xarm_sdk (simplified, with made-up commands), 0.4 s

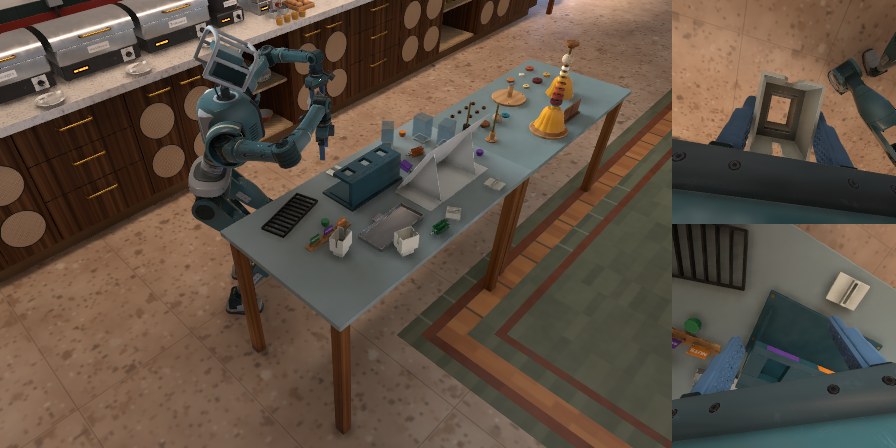R 416 -147 204, 1 -1 -100, 14 99 -1, 91. L 397 337 183, 0 -1 -100, -71 -71 0, 55. Base. Camera 416 -1933 1362, 2 75 -66, 100 -4 -2
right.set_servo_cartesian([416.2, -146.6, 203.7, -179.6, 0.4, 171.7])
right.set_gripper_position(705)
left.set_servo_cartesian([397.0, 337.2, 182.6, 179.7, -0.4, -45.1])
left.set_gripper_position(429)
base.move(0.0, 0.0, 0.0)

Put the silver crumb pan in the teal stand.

right.set_servo_cartesian([462.0, -195.4, 201.8, -179.6, 2.7, 140.0])
right.set_gripper_position(541)
left.set_servo_cartesian([396.8, 337.6, 182.8, 179.7, -0.4, -45.1])
left.set_gripper_position(394)
base.move(0.1, 0.0, 0.0)
